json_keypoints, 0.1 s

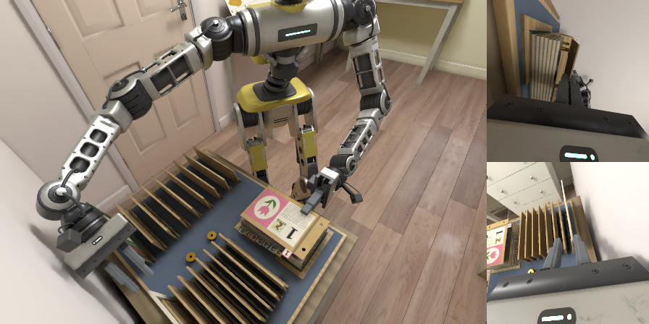R 568 -513 160, 61 47 -64, 54 -83 -10, 24. L 484 -122 75, 54 -84 0, 0 0 100, 1. Base. Camera 804 -340 642, -69 14 -71, 28 96 -7
{"right": {"points": [495.6, -570.1, 236.4, 556.4, -495.0, 161.9, 580.0, -531.4, 157.3]}, "left": {"points": [418.6, -21.7, 75.0, 484.0, -122.3, 85.9, 483.9, -122.4, 64.5]}, "base": [0.0, 0.0, 0.000]}

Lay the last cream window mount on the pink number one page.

{"right": {"points": [496.9, -569.4, 234.8, 558.0, -494.7, 160.2, 581.5, -531.2, 155.7]}, "left": {"points": [418.6, -21.7, 74.9, 483.9, -122.3, 85.4, 483.8, -122.4, 65.0]}}
